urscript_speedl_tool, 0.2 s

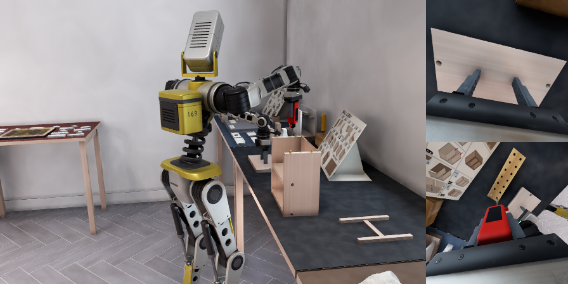R 397 363 1906, 0 100 1, -64 1 -77, 42. L 250 604 1912, 2 100 0, 8 0 -100, 70. Base. Camera 1432, -1 25 97, 100 3 0

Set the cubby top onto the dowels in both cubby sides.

speedl(in_tool([0.000, 0.000, 0.000, 0.00, 0.00, 0.00]), a=5) # right
rq_move(181) # right
speedl(in_tool([-0.102, 0.017, 0.005, -0.03, 0.00, 0.00]), a=5) # left
rq_move(92) # left
set_base([0.000, 0.000, 0.00])
